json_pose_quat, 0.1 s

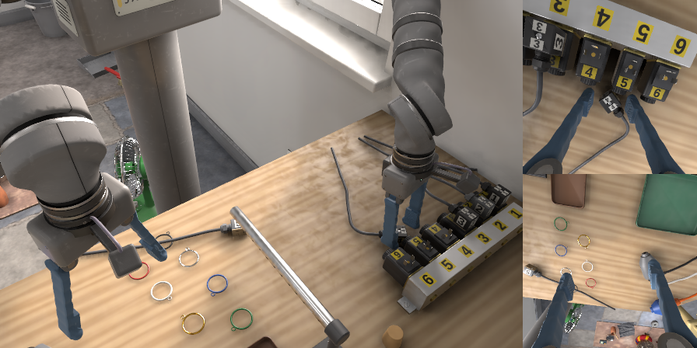R 539 -330 176, 0 0 -100, 24 -97 0, 124. L 663 150 33, 14 1 -99, 7 -100 0, 54. Camera 884 -364 665, -56 45 -70, 63 78 0
{"right": {"position": [0.539, -0.330, 0.176], "rotation": [0.000, 0.993, 0.122, 0.000], "gripper": 0.124}, "left": {"position": [0.663, 0.150, 0.033], "rotation": [0.002, -0.997, -0.033, -0.069], "gripper": 0.054}}

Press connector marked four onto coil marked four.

{"left": {"position": [0.663, 0.150, 0.026], "rotation": [0.004, -0.997, -0.032, -0.071]}}
